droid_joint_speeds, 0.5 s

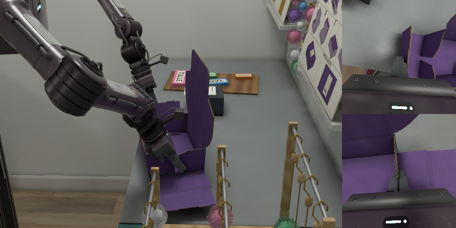R joints 54 41 -101 99 -22 -50 112, 479 -123 57, 53 4 -85, 9 -100 1, 3. L joints 65 63 -111 107 -22 -18 126, 430 212 76, 33 -29 -90, 9 -94 34, 0. Torso joints 849. Base. Camera 386 -1223 767, 6 89 -44, 100 -7 -2

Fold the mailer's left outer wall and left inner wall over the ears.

[0.00, 0.00, 0.00, 0.00, 0.00, -0.01, 0.00, 1.00, -0.24, -0.15, -0.06, -0.37, 0.51, 0.47, -0.05, 1.00, 0.000, 0.000, 0.000, 0.000]
